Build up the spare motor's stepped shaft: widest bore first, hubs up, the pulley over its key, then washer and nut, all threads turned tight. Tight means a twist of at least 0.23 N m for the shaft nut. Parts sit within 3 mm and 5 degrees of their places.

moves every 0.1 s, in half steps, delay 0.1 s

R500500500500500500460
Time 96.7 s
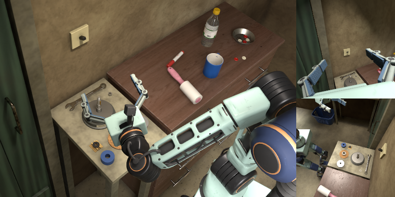C551 R493696418463507592589476538138e592651382

R503506503491494498460
R509514508480488496460
R514522513471482494460
R514526513469480493460
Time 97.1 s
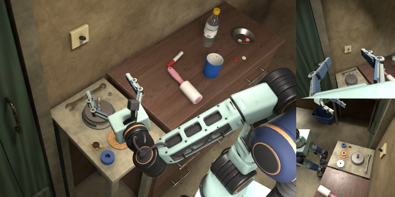C551 R494698419458517589586478545105e597651385

R515530514471478492470
R512532513471478492500
R513536515471478492500
R513540515472476491500
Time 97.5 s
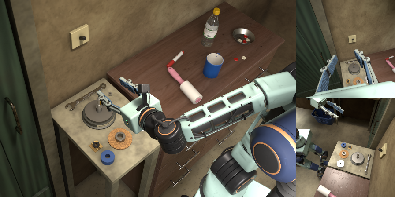C551 R497705422446538575576486563068e614655397

R513548517475474493500e564540562
R514554519475474493500
R514562521475474493500
R514570521477472492500
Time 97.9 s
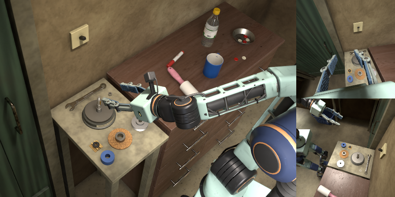C551 R500716426436554554562496578068e628663410

R514578525479470492500e545560566
R514590527481470491500e536564571
R512598526485472490500e526560567
R512602526489474491500e516558560
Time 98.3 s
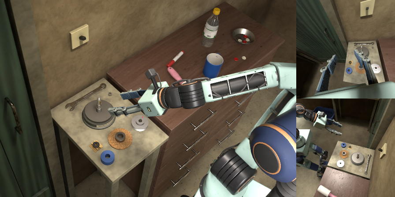C551 R503734432430565530543505590068e638675423

R510602526491476490500
R508602527495478491500
R508604527499480490500e489540547
R507602525500482487500e483538549
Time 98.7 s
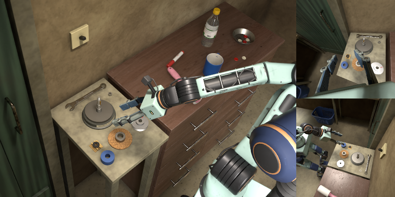C551 R505757438431571513527508596068e639687436

R507604525502484487500e474532545
R505604526505486488500
R505598524505486488500
R504588522505488488500e465528537
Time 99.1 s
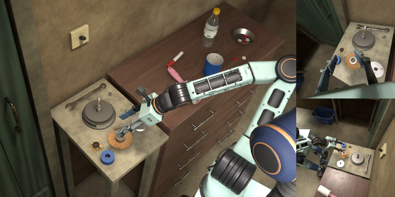C551 R506780443436577506514505599068e634695446

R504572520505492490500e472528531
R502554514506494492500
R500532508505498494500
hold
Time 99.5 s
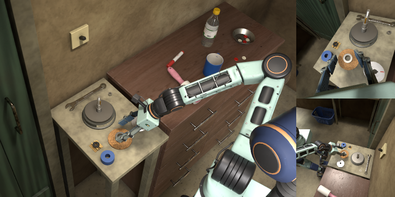C551 R506794447441580504508501600068e628701453

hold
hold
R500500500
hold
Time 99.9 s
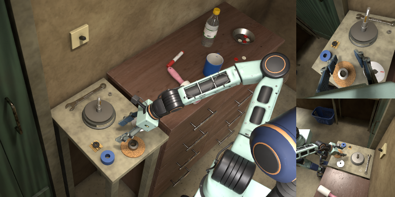C551 R506795447441581505508500600068e627702454

hold
R502500499499504498500
R508500493495526489500
R515500487491552482500
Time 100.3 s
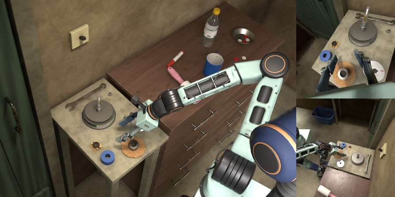C551 R507795447443582506512501599068e627701454

R518498484493566483500e437470506
R518498484496568487500e425472508
R518498484499570490500e412470505
R518500484502570491500
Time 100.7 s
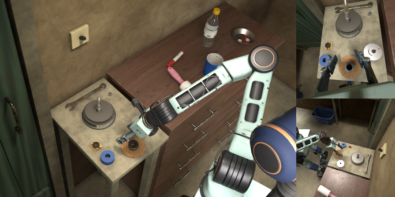C551 R511795443460588526557502582068e614695455

R518500482505570494500
R520498484508570500500
R520498484513570502500e381486485
R520498482516566504500e382494483
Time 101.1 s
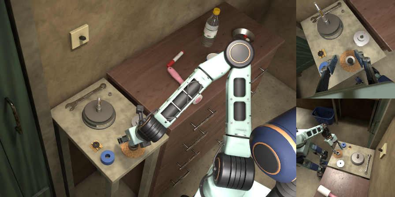C551 R515794440480587546591498542068e592689454

R518498482514552504500e404498480
R516498485512536505500
R510500493507518502500
hold
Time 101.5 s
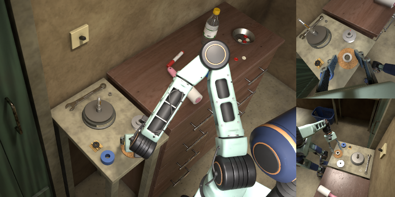C551 R518794436495581559600500509068e572688450

R500500500
R502500499498500501500
hold
R500500500
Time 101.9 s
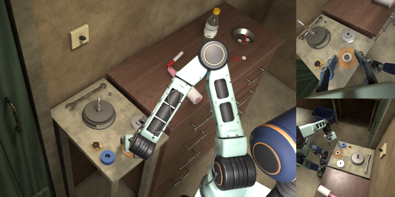C551 R519794436495581559600500508068e571688450

hold
hold
R499514504500500500491
R497528511
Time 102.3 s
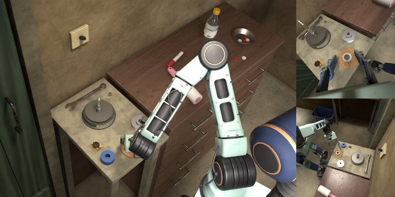C551 R519794436495581558600500508068e571688450

R497534511
R499534504
R502528499
R500520500
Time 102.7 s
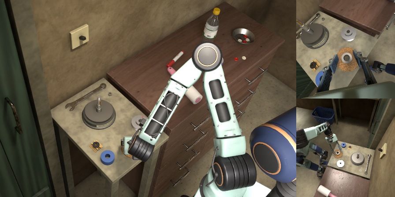C551 R518801438495581558600500508059e567692452

R500510500500500500500
hold
hold
R500500500500500500469
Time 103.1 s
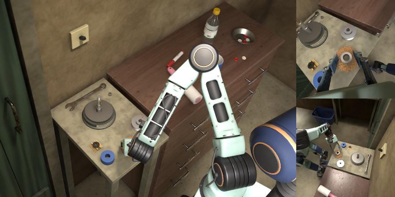C551 R518803438495581559600500508059e566694452

hold
hold
hold
R500500500
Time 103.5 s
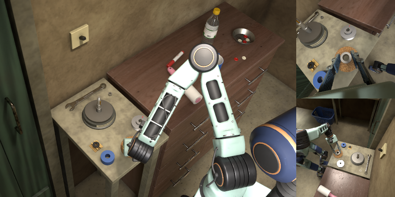C551 R518803438495581559600500508041e566694452

hold
hold
hold
R492478509
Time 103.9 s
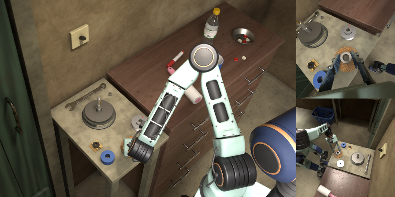C551 R518803438495581559600500508040e566694452

R482454518500498500500
R472434527498490501500e558462491
R465426535498482501500e571462492
R462422540498478501500e572466489
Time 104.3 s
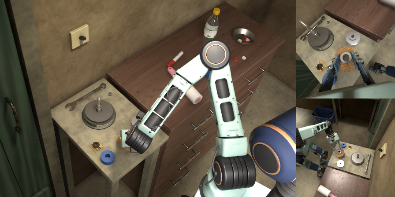C551 R514792442493582557599500513040e573689451

R458424542500476500500
R455424545500476500500
R453426547501476502500
R449432553501476502500e540502503
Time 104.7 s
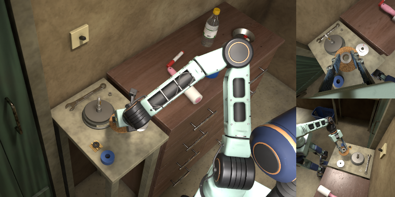C551 R504776452483583554595500530040e587683449

R444446558502476501500e524514512
R440468564502476501500e508522519
R436486565503476503500e496528522
R444506556503480503500e488532524
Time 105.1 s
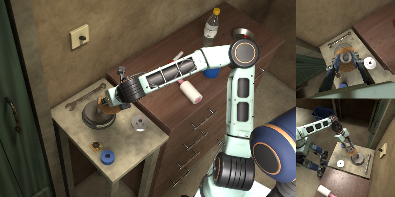C551 R492766465474582550588500547040e593685451

R455518545503484503500e488532522
R469518530502488501500
R480514518502494501500
R490508507
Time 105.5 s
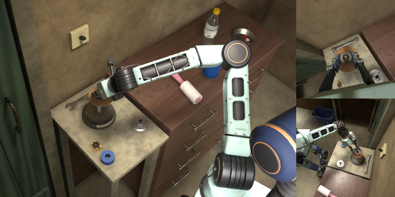C551 R483769474467581548583500556040e590691455

hold
hold
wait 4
R496504501
R494510502
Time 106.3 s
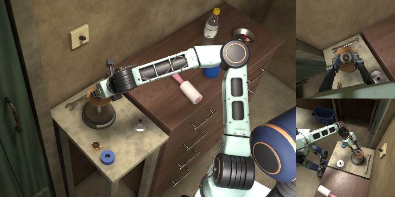C551 R482770474467581549583500556040e589692456

R494520502
R498528501
R502536499
R501540498500498500500
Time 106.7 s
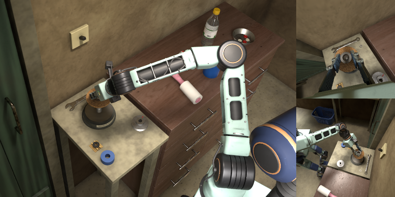C551 R481774475467581549583500556040e588694457

R499540498
R499538498e493524512
R500534500
R500526500
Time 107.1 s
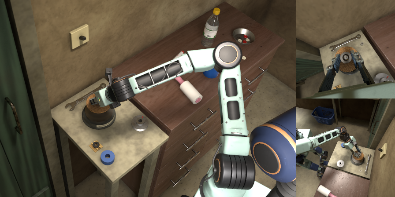C551 R481783475467581548582500557040e586698459

R502514499
hold
hold
hold
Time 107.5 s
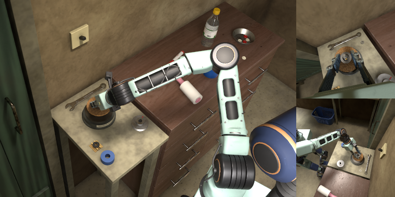C551 R481787475467581548582500557040e585700460

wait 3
R500500500
R500502500500502500500
R500508500
R500514500
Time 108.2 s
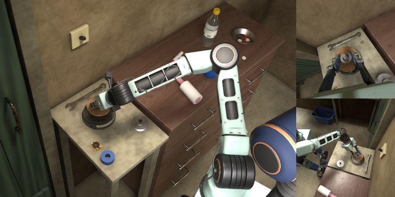C551 R481787475467581549583500556040e585700460

R500520500
R499524498
R499524498
R500520500
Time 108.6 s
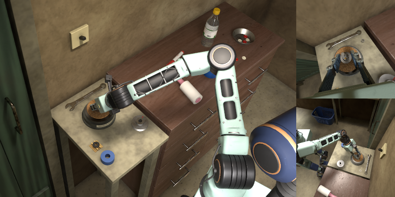C551 R481792475467581549583500556040e583702461

R500512500
hold
hold
R500502500500500500519
hold
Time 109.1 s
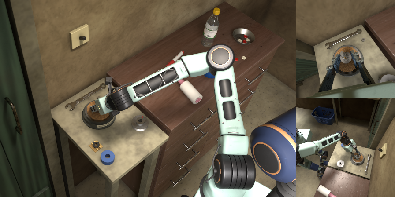C551 R481794475467581549583500556040e583704462

hold
hold
hold
hold
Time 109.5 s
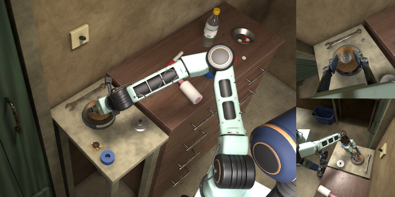C551 R481794475467581549583500556059e583704462

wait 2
R501472498
R503444489500498500500
R510438462500496500500e518464482
R518454434500494500500e516466483
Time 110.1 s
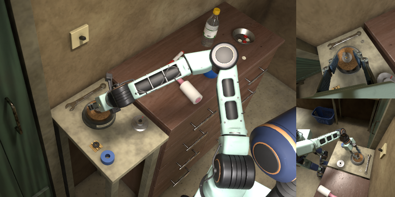C551 R482786473466581549582500557059e584700460

R522484412500494500500e502474487
R526512403500494500522e489486491
R525530401500492500500e477496494
R527536400499492498500e465500496
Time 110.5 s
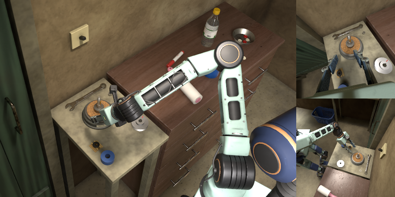C551 R487784453464580547579500561067e585694457

R527536400499494498500e455504497
R526536403499494498500
R523530416499494498500
R518524428498494499500
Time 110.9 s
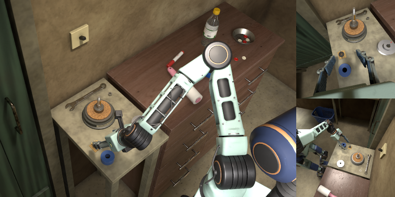C551 R492792432462580545576500565081e576695456

R513518446
R509510466500498500500
R506504484
hold
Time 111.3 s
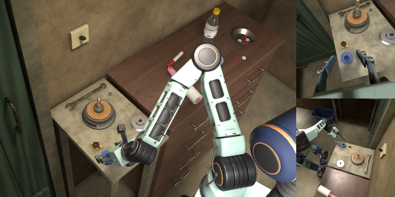C551 R495795422460580544574500567081e567696454

hold
hold
hold
R495514504500500500489
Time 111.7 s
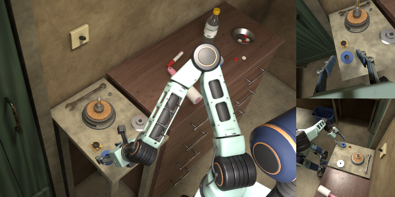C551 R495795422461581544574500567081e567696454

R492528509e489526512
R494536508
R499534502
R499528498
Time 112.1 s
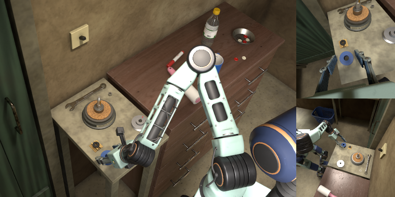C551 R494801423461581544575500567070e565700455

R500520500
R500510500498500499500
R500504500
R500500500500500500500
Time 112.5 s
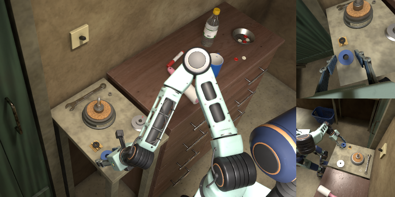C551 R494805423461581544575500567070e562703456

R500500500500500500469
R500500500500500500500
hold
hold
